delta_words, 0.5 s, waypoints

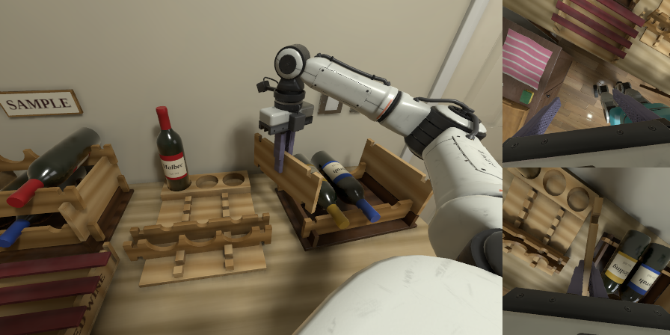R 84 326 484, 0 100 1, 84 0 54, 12. L -390 150 -110, 0 100 0, 73 0 68, 128. Base. Head -43 34. Camera 509, 0 56 83, 100 0 0

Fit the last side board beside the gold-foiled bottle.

R right 49 down 7 near 5 cw 18 close 12 L right 0 B500500500
